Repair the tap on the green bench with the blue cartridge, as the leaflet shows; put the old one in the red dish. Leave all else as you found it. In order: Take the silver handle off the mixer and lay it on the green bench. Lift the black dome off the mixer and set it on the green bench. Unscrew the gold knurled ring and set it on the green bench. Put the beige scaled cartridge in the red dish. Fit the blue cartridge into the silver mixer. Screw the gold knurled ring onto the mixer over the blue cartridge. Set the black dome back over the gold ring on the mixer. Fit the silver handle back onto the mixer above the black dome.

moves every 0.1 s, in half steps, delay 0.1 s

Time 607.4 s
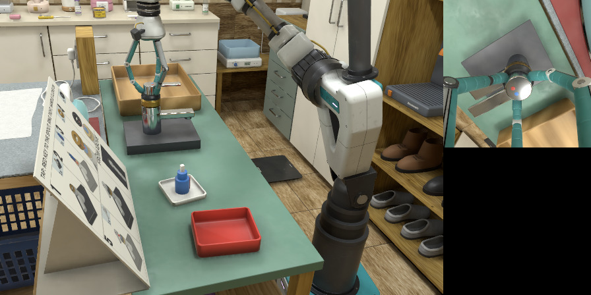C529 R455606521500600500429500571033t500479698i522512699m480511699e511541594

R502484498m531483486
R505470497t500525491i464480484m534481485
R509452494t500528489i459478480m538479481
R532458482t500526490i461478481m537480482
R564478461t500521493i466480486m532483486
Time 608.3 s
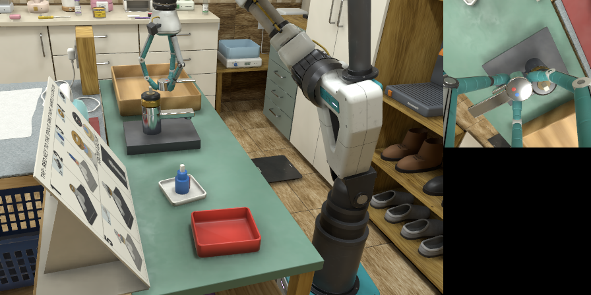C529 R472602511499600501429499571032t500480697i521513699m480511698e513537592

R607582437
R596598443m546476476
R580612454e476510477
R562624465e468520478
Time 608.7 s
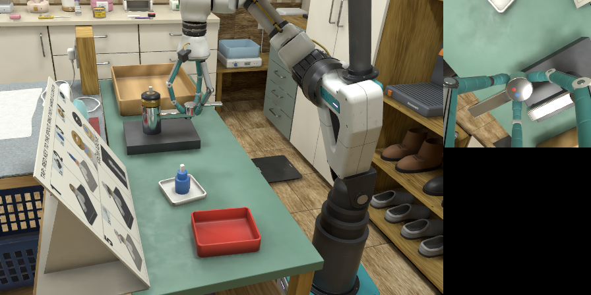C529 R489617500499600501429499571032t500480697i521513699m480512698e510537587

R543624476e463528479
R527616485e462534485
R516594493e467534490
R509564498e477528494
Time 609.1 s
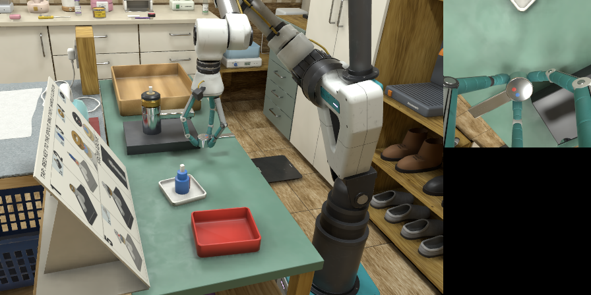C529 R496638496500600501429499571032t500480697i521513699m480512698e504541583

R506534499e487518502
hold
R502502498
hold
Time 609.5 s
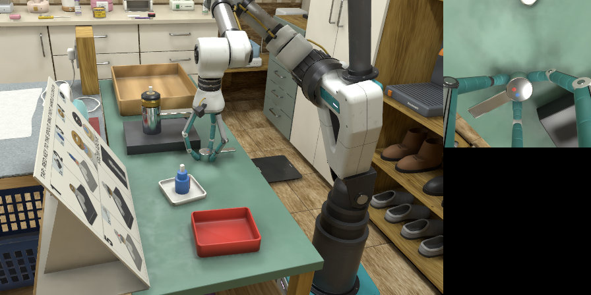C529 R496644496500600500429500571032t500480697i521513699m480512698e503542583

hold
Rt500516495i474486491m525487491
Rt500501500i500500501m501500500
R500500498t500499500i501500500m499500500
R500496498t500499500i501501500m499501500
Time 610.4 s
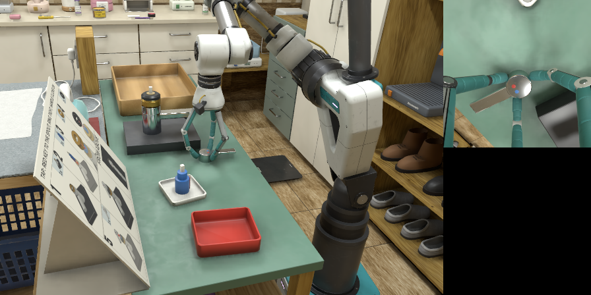C529 R496639496500600500429500571041t500476698i525515699m477514699e505540584

R473364515500508500500t500488501e544470528
R456364526500510500500e539478530
R433376540500512500500i501500500e516508534
R415392551502512498500e500524533
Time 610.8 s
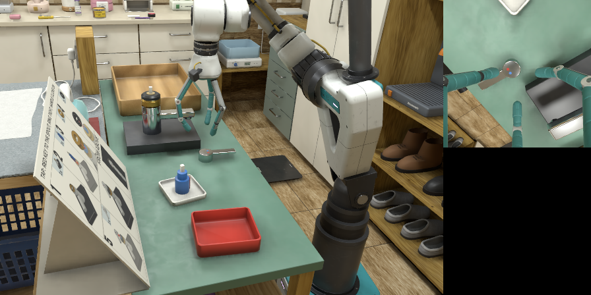C529 R490617500499600499433500574064t500461699i533519699m467519699e512536589

R397412562502514498500
R385430570502514500500
R376450575502512500500
R379470573502510502500
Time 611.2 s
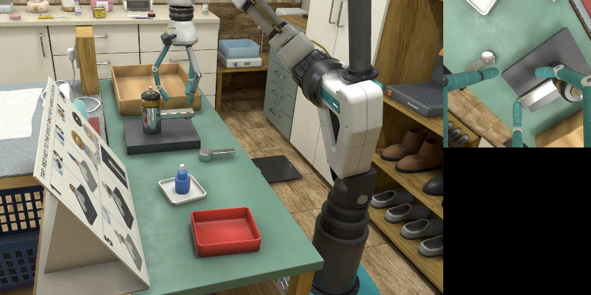C529 R473602510500600499439501579064t500461699i533519699m467519699e511541593

R402506559502508502500
R433536540502506502500e486530512
R465554522e490526512
R486554508
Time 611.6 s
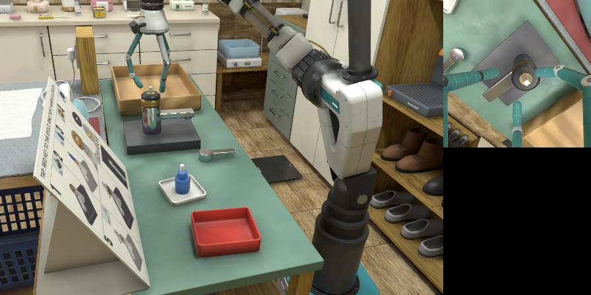C529 R456604520500600500442501582064t500461699i533519699m467519699e508546595

R498538500
hold
hold
hold
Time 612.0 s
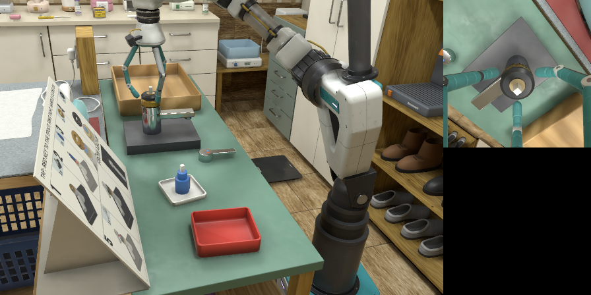C529 R455610521500600500443500582064t500461699i533519699m467519699e508547596

hold
R502494498t500505500i495497500m504497500
R502492498t500511500i491495500m509494500
Rt500511500i490494500m510494500
Rt500502500i497498500m503498500
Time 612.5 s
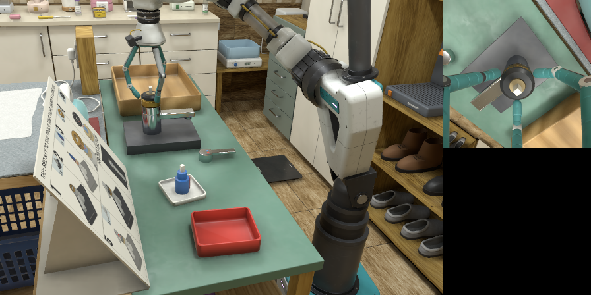C529 R455610521500600500443500582051t500469699i528516700m472516699e508547596

Rt500506498i489494497m510494497
R502494498t500513496i481489494m518490494
R504482499t500516495i479488493m520489493
R504466499m520489494
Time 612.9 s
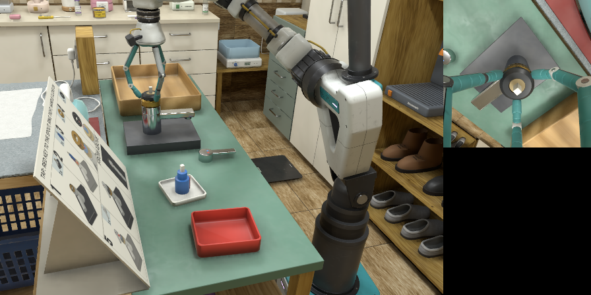C529 R455609521500600500443500582048t500470699i527515699m473515699e508547596

R505444497t500514497
R506434489
R514444458500502500500
R524468425e491468450
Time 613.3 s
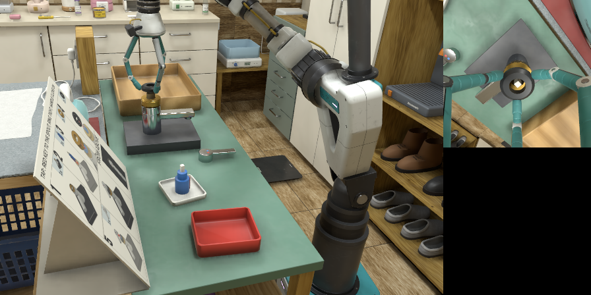C529 R455601520500600500443500582048t500470698i526515699m474515699e508543593

R534500396
R536528385500504500500
R537558389500504500500
R533582400500506500500
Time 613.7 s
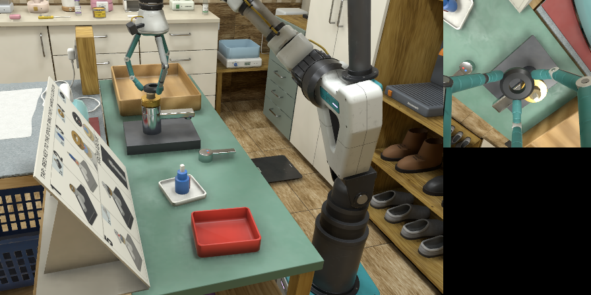C529 R460602503500600500444500583048t500470698i526515699m474515699e505539581

R528602418e466518455
R523618433498506500500e466526465
R517628452e466536477
R514634468498504500500e463546483
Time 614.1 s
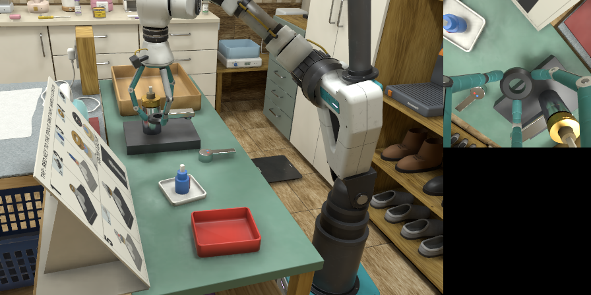C529 R465620490500600501447499585048t500470698i526515699m474515699e499542573

R510622481e468544488
R506602491
R505572495500502502500
R504546499
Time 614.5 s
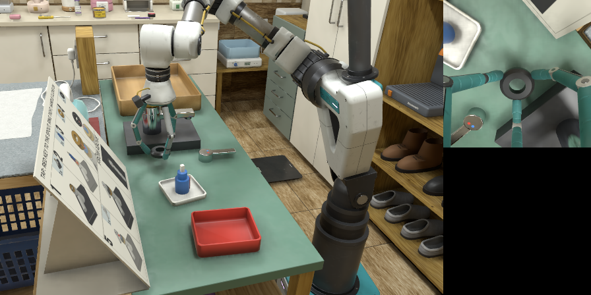C529 R466640487500600501448500585048t500470698i526515699m474515699e494549571

hold
R502508498
hold
hold
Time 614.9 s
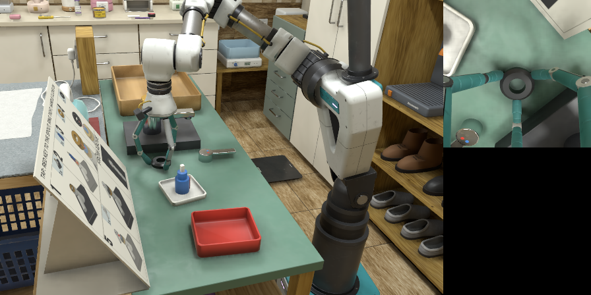C529 R466644487500600501448499586048t500470698i526515699m473515699e493550571

Rt500514497m521490494
hold
Rt500507499i490494498m511495498
Rt500501500i500500501m500500501
Rt500499500i501501500m499500500
R502500498500502500500t500499500i501501500m499501500
R502486500t500498500i501501500m498501500
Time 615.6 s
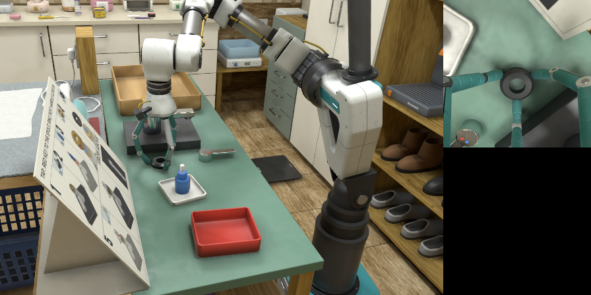C529 R466644486499600501449499586051t500468699i528516700m472515699e493550571

R502460500500500500500t500498500i502501500m498501500
R502422500500502500500t500495500i505503500m495503500
R501386504500506500500m496503500
R499362514500512500500e536452515
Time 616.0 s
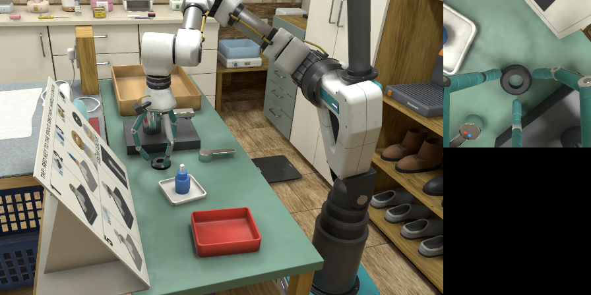C529 R465637487500600500449499586060t500464699i532518700m468518699e496546572

R495352528500516500500t500499501e541450520
R489356547500520500500e544456528
R484368564500520500500e540468536
R476390587500520498500e538482550
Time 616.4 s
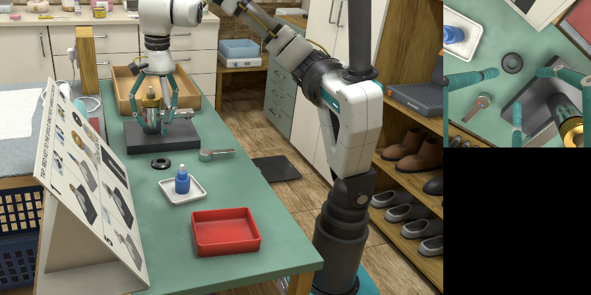C529 R464612492499600500458500591064t500462700i533519700m467519699e503538577

R470412606500520498500
R466442618502520500500
R465472620502516500500
R471512598502512500500
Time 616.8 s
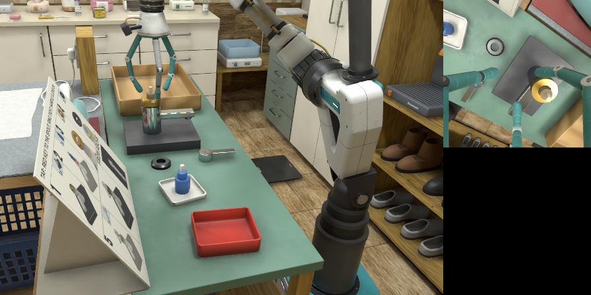C529 R458599510500600499469500595064t500462700i533519700m467519699e509539588

R484556562e503536547
R495580528e494534529
R499580506
R502556498
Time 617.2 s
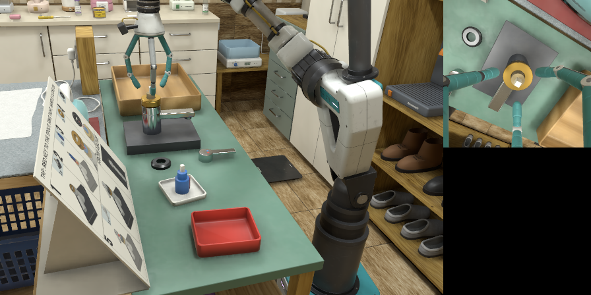C529 R455608521500600500473500596064t500462700i533519700m467519699e509544595

R503530496
hold
hold
hold
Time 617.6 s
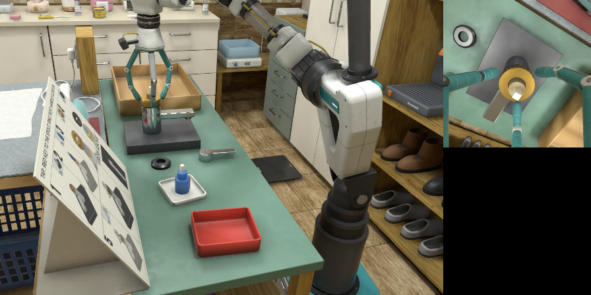C529 R455613521500600500473500596064t500462700i533519700m467519699e509546596

hold
Rt500503500i498498500m502499500
Rt500509500i493496500m507496500
Rt500512500i490494500m510494500
R502498498500490500500t500504499i495497499m505497499
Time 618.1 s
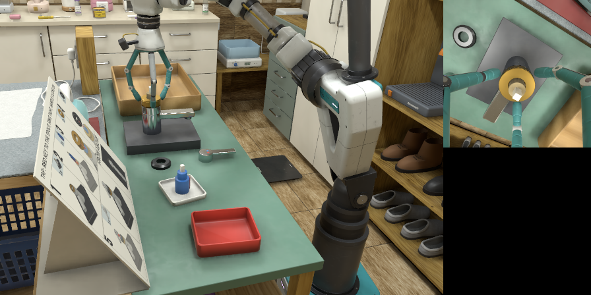C529 R455614521500600500473500596053t500468700i529517700m471516700e509546596

R502498500500454500500t500514496i483490495m516491495
R502498500500410500500t500527491i467480487m532482488e488524508
R502496500500378500500t500534488i459475482m541477483
R502496500502364500500m540478483
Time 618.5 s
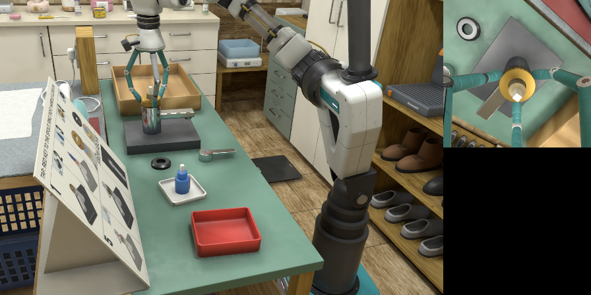C529 R455614521500600500444500583048t500470699i527516699m474515699e507548596

R502496500500360500500e484532507
R502496500500360500500t500532489
R502496500500358500500
R502496500500358500500e483532503
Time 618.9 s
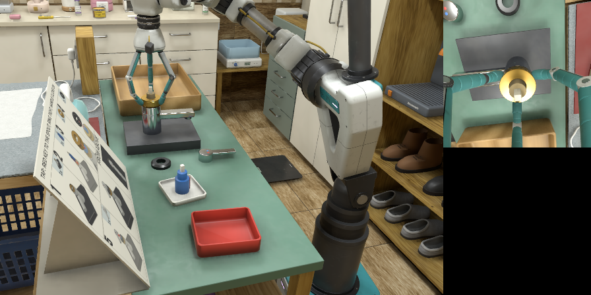C529 R455614521500600500401500516048t500471698i527516699m474515699e505554598

R502496500502358500500
R502496498502358500500e487526502
R502496498502358500500
R502496498500358498500
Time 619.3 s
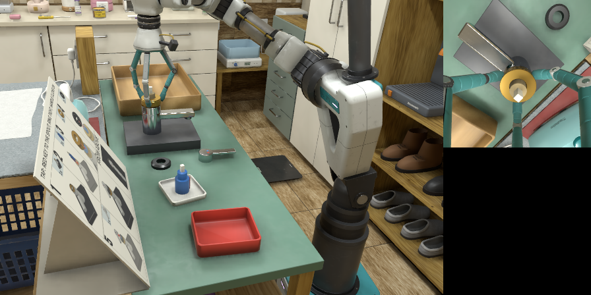C529 R455614521499600500422499437048t500471698i527516699m474516699e503558598

R502496498502358498500e486524497
R502496498502360500500
R504496499502360500500
R504496499500358500500t500530490i459474482m541477482e488524500
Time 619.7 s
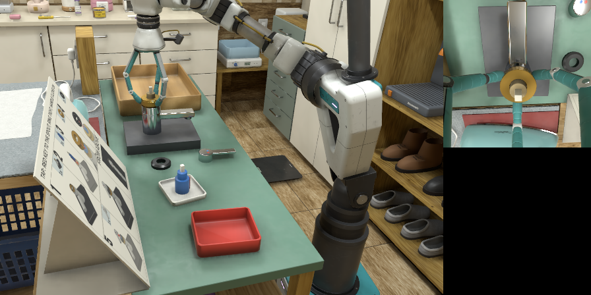C529 R455614521499600500494500400047t500471698i526516699m474515699e501563598

R504496499502358500500
R504496499502358500500
R504496499502358500500e493514497
R504496499502358500500e498502500
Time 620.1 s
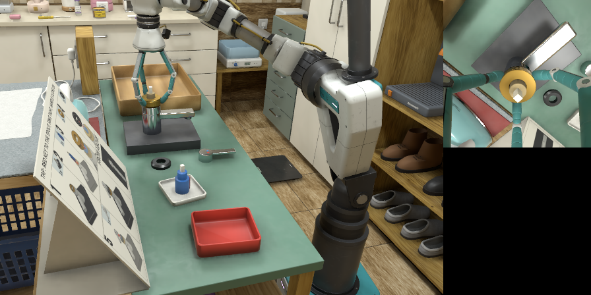C529 R455614521500600500570500428047t500471698i526517699m473515699e499566598

R506496499502358500500
R506496499502358500500i461474482m542479482e500500502
R504496501502358500500e502496502
R504494501500366500500
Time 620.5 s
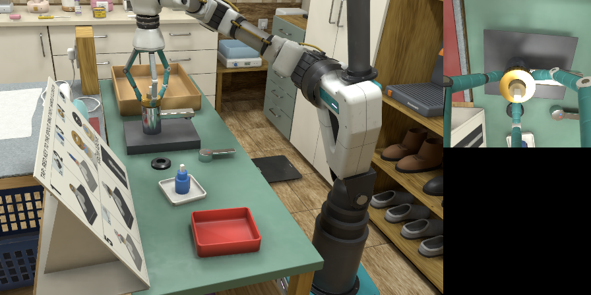C529 R455614521500600500600500503048t500470698i526516699m473515699e499566598

R504496501500404500500
hold
hold
hold
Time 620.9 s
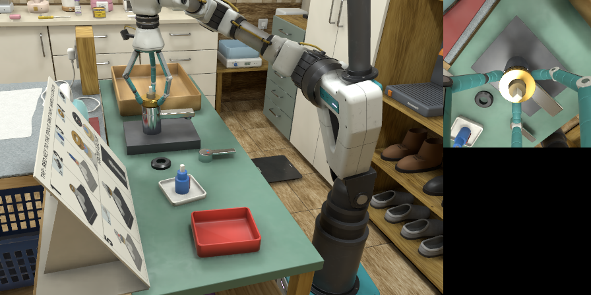C529 R455614521500600500585500553048t500470698i526515699m473514699e498567597

hold
Rm542481482
R502498498500500500500
hold
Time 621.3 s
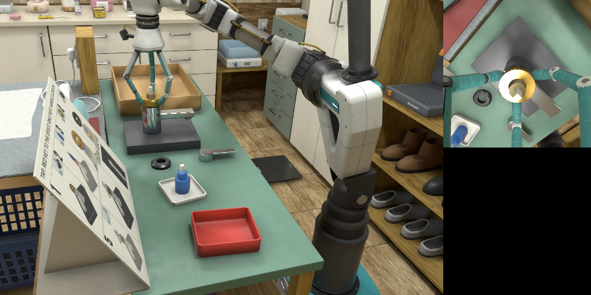C529 R455614521500600500585500553048t500470698i527515699m474515699e498567597

hold
hold
R502498498500500500500
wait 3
R504496501500502502500t500522494i471482489m530485489
R504496503t500506499i491495498m509495498
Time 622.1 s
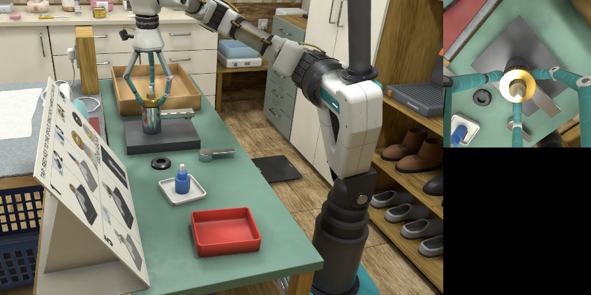C529 R455614521501600500584499554048t500470698i527515699m474515699e498567597

R504496503500502502500t500499500i500501500m499500500
R504496503500510502500t500499500i501501500m499501500
R502496500500548500500t500499500i502501500m499501500
R502496498500590500500t500499500i502501500m499501500e504486501
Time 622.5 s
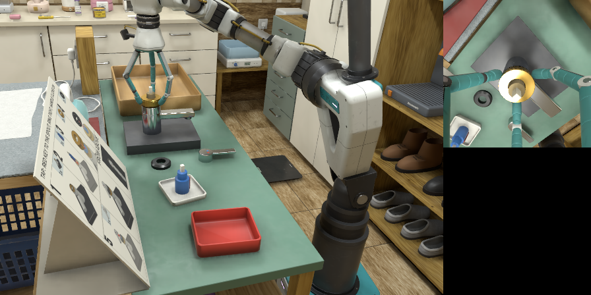C529 R455613521500600500589500546053t500467699i529516699m471517699e499567598

R501496496500622500500t500499500i502501500m499501500
R503498496500634500500t500499499m499501500
R503498496500640500500e510476500
R502498498500640500500t500499500i501501500m498501500
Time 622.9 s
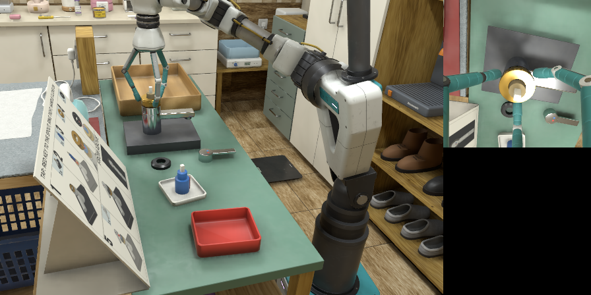C529 R455613521500600500596500474057t500466698i530517699m470518699e500563598

R502496498500642500500t500498501
R502496498500642500500e510478500
R502498498500642500500t500499501
R502496498500642500500e512476500
